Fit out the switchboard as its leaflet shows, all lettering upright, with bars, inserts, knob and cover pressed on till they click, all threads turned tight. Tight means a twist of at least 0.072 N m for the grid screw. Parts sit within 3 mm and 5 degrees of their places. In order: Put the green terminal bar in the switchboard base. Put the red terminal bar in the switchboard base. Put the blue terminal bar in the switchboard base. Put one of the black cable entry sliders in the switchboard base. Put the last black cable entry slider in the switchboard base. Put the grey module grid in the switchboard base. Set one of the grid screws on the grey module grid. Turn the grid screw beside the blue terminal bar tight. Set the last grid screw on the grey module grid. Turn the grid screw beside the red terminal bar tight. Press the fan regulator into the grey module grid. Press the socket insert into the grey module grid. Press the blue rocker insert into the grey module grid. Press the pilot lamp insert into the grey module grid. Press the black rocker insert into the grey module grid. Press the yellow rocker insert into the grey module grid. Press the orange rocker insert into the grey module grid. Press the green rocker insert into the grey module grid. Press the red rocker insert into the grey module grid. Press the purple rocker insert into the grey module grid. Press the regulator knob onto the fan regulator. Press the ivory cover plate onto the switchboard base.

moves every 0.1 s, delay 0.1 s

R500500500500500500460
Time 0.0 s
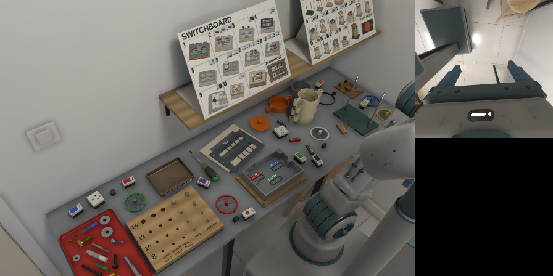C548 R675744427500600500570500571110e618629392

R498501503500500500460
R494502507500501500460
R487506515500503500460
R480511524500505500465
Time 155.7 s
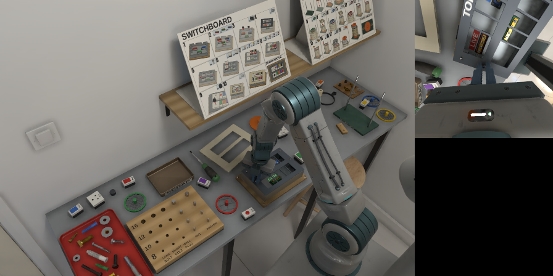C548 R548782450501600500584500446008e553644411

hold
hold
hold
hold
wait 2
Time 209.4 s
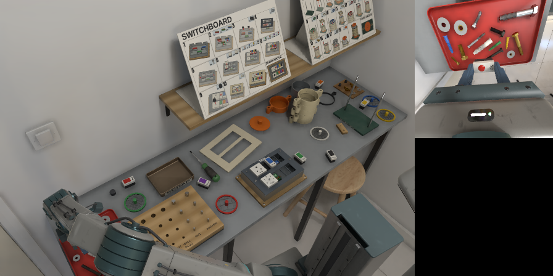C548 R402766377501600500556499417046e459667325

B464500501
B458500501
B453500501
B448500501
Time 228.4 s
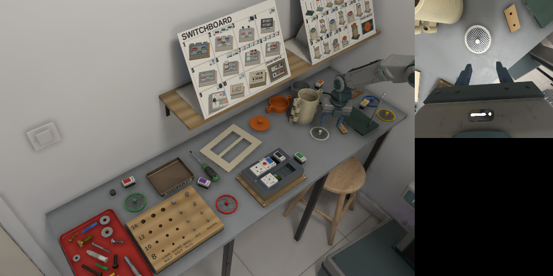C548 R635771517500600500599500486056e658653456

R553497539500478500500
R553497541500479500500
R551498542501479500500
R550500544500478500500
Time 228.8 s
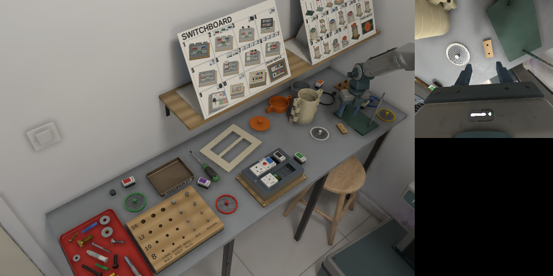C548 R657769532500600500599500517056e671652468

R548502546500478500500
R545504547500479500500
R543507548501479500500
R540512549501479500500
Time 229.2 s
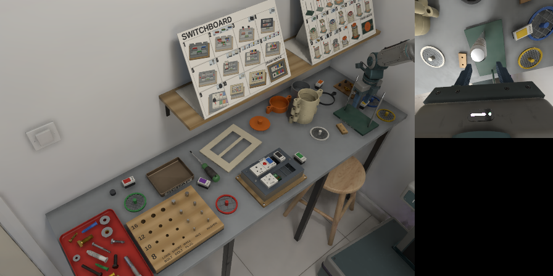C548 R676770550500600499589500545056e683657481

R536518550501480500500
R528525544501484500500
R519530534501488500500
R510527520500493500500
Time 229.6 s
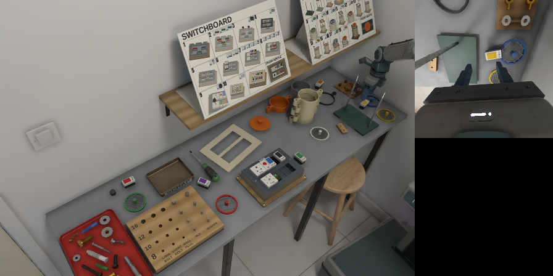C548 R691777569500600500574500568056e694671495

R504520509
R500510502501499500500
R500504500
hold
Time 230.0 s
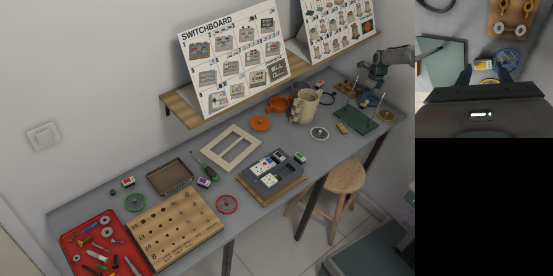C548 R694785575500600499569500573056e696680500

hold
R500502497
R501504495500499501500
R501509495
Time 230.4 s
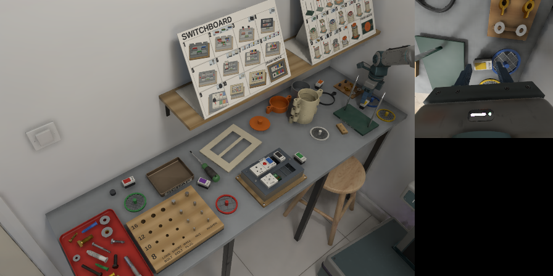C548 R694786574500600500569500573056e696680500

R502513497501500500500
R501514498
R500510499
hold
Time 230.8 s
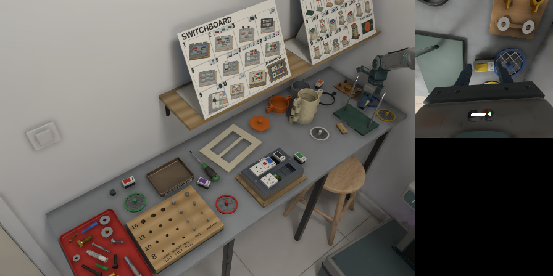C548 R695791573500600501568500573056e696681500

R500501501
hold
R500500500500500500460
R500500499500500500460
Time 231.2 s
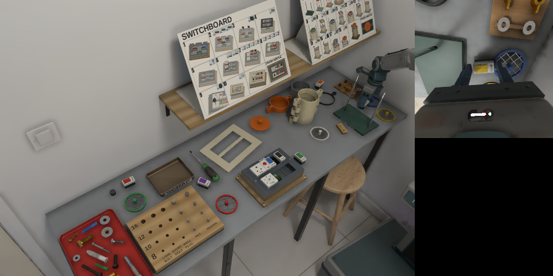C548 R695791573500600501568500573053e696682501

R500500499500500500460
R500500500500500500490
R500500500500500500490
R500500500500500500490
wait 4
R500494500
R499485499
R496472493500502500500
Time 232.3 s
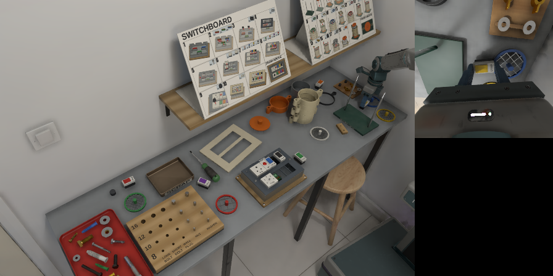C548 R695791573500600501568500573046e696681500

R492463485500504500500
R482461473500508500500
R473465463500513500500
R464473455500516500500
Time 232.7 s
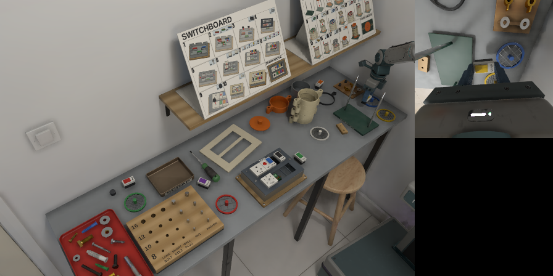C548 R691778568500600501572499569046e694669494

R460480453500518500500
R456487453499519500500
R454491455499520500500
R452494456499520500500
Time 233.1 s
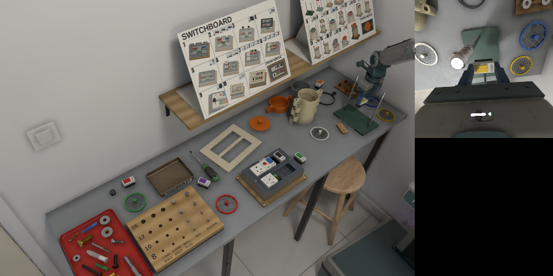C548 R675769550500600502587499549046e683656480

R450496457500520500500
R449497458500521500500
R448498459499521501500
R447499461499521501500
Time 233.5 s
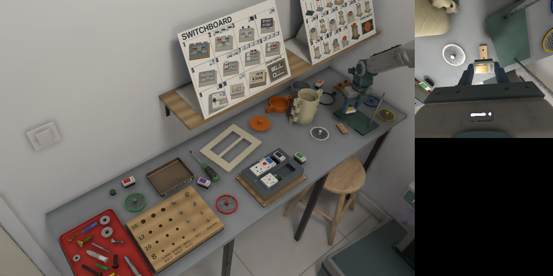C548 R655767533500600502597499523046e671651467

R447500462499521500500
R445501462500521500500
R445500463500521500500
R445501464500522501500
